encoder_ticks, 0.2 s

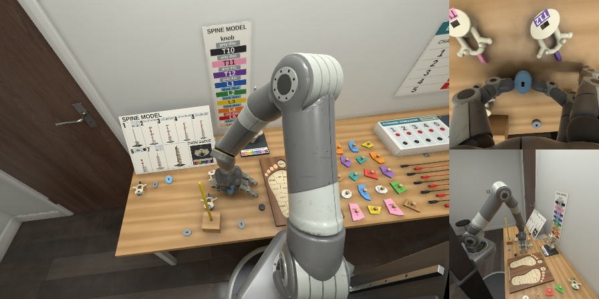R joints 51 36 32 127 -52 33 149, 442 -161 15, -2 -1 -100, -79 -62 2, 30, tips 0 -30 158, 30 111 168, 0 23 160, -30 110 168. Torso joints 710. Base. Camera 122 156 858, 46 -44 -77, -76 -64 -8
2625,2462,2410,3492,1454,2425,3748,30,0,-30,158,30,111,168,0,23,160,-30,110,168,710,0,0,2048

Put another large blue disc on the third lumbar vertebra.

2673,2423,2460,3487,1494,2479,3706,15,0,-26,156,30,106,171,0,19,158,-30,105,172,711,0,0,2048
